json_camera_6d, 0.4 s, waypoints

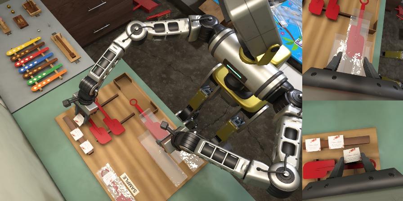R -316 75 1104, -34 64 69, -72 -65 25, 49. L 59 155 1024, -35 5 93, 77 -55 32, 62. Base. Camera 1065, 4 -46 -88
{"right": {"position": [-0.316, 0.075, 1.104], "rotation": [-0.607, 0.409, -0.681, -0.718, -0.650, 0.250], "gripper": 0.049}, "left": {"position": [0.059, 0.155, 1.024], "rotation": [-0.531, -0.834, -0.153, 0.770, -0.550, 0.324], "gripper": 0.062}, "base": [0.000, 0.000, 0.000]}

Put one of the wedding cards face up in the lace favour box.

{"right": {"position": [-0.241, 0.041, 1.080], "rotation": [-0.225, 0.499, -0.837, -0.952, -0.295, 0.080], "gripper": 0.048}, "left": {"position": [0.059, 0.155, 1.024], "rotation": [-0.531, -0.833, -0.154, 0.769, -0.550, 0.324], "gripper": 0.058}, "base": [0.000, 0.000, 0.000]}
